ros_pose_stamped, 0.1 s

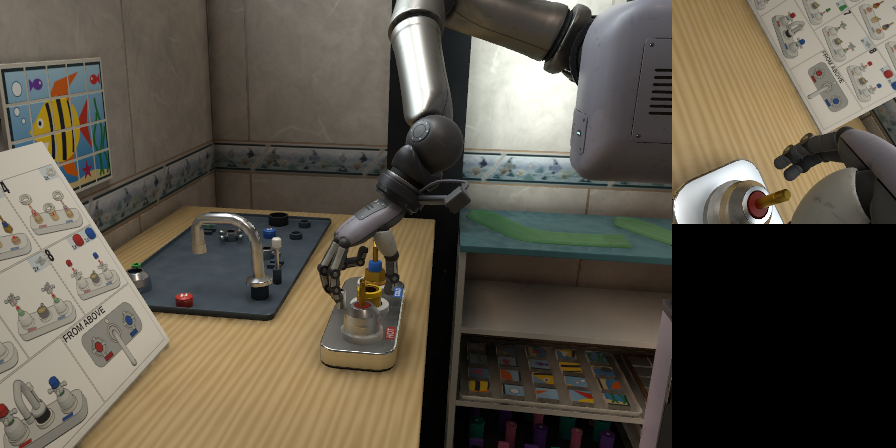R 385 141 90, -4 3 -100, 92 38 -3, 54, tips 12 6 104, 20 73 105, 6 73 106, -8 34 55. Base. Camera 289 862 396, 17 -94 -29, -98 -18 1
pose: {position: {x: 0.3846, y: 0.1407, z: 0.0899}, orientation: {x: -0.556, y: -0.831, z: -0.002, w: 0.027}}
gripper: {position: 0.0541}
thumb: {thumb_x: 0.0123, thumb_y: 0.0061, thumb_z: 0.1044}
index: {index_x: 0.0198, index_y: 0.0726, index_z: 0.1052}
middle: {middle_x: 0.0055, middle_y: 0.0730, middle_z: 0.1055}
ring: {ring_x: -0.0082, ring_y: 0.0337, ring_z: 0.0554}
base: {forward: 0.0000, left: 0.0000, turn_left: 0.000}

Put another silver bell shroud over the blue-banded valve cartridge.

pose: {position: {x: 0.3842, y: 0.1406, z: 0.1346}, orientation: {x: -0.555, y: -0.831, z: -0.001, w: 0.027}}
gripper: {position: 0.0543}
thumb: {thumb_x: 0.0123, thumb_y: 0.0064, thumb_z: 0.1045}
index: {index_x: 0.0197, index_y: 0.0730, index_z: 0.1052}
middle: {middle_x: 0.0055, middle_y: 0.0741, middle_z: 0.1056}
ring: {ring_x: -0.0082, ring_y: 0.0337, ring_z: 0.0548}
